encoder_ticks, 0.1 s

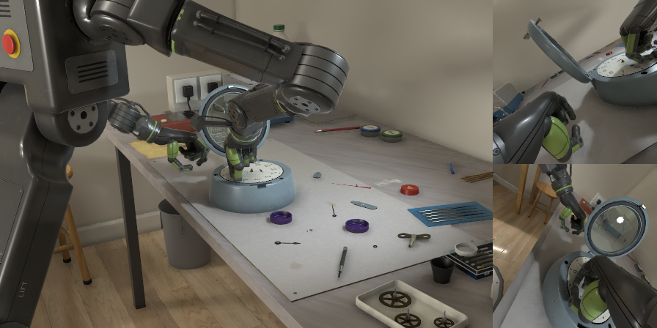R joints 50 59 -89 118 37 -36 28, 370 -150 58, 1 1 -100, 67 75 2, 0, tips 18 40 106, 19 53 107, 7 44 71, -10 41 62, -21 39 57. L joints 49 40 -97 99 -13 -25 92, 449 45 26, 16 -34 -93, -83 47 -31, 3, tips 17 -34 107, 18 -60 107, 6 -43 74, -10 -40 66, -21 -39 59. Torso joints 470. Base. Camera -638 -989 554, 74 59 -33, 61 -79 -4
2611,2720,1035,3390,2467,1644,2364,0,18,40,106,19,53,107,7,44,71,-10,41,62,-21,39,57,2610,2508,949,3172,1901,1760,3097,3,17,-34,107,18,-60,107,6,-43,74,-10,-40,66,-21,-39,59,470,0,0,2048

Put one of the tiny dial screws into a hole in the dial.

2612,2720,1035,3391,2467,1643,2364,1,18,41,106,19,52,107,7,44,70,-10,41,62,-21,39,57,2610,2508,949,3172,1901,1760,3097,3,17,-34,107,18,-60,107,6,-43,73,-10,-40,66,-21,-39,59,470,0,0,2048
